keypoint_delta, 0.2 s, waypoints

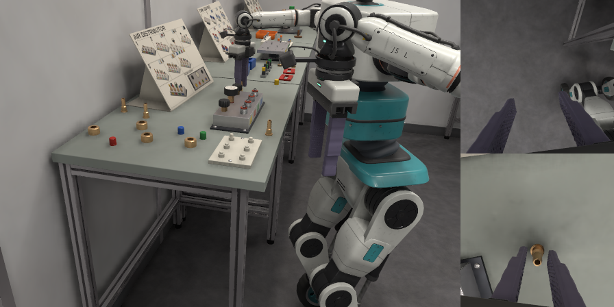R 55 493 1690, -1 100 0, 56 0 83, 32. L 186 361 734, 0 100 0, -15 0 99, 68. Base. Camera 1390, 1 43 90, 100 -2 0

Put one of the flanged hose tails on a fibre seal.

R500500500515500522486500478 L500500500500501500500500500 B500500500
